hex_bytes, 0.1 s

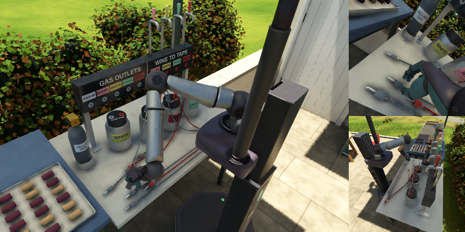R -139 946 650, -3 100 -4, -71 0 71, 20, tips 15 29 124, 24 64 125, 6 64 125, -10 40 66, -22 39 59. Base. Camera 993, 3 62 78, 100 -5 0

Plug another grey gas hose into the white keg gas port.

7FE7FF854800800800CA4800800800800800800800800800800800800800800800800800800
